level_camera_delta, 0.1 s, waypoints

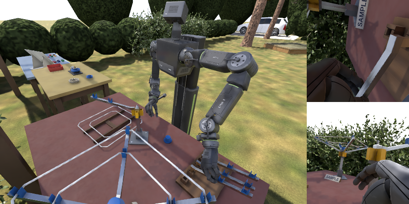R 12 525 708, 24 61 -76, -56 -55 -62, 40, tips 12 13 104, 20 65 105, 5 65 105, -8 34 56, -17 33 50. L 246 541 318, 45 77 -46, 72 -1 70, 8, tips 13 -27 105, 21 -47 107, 5 -48 105, -8 -34 52, -18 -33 47. Base. Camera 641, 0 52 86, 100 -1 0

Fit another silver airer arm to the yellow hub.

R500500500500500501501t500499500i500500500m500500501r500500500l500500501 L500483500500500500492t501490497i498508497m500503498r500499496l500499496
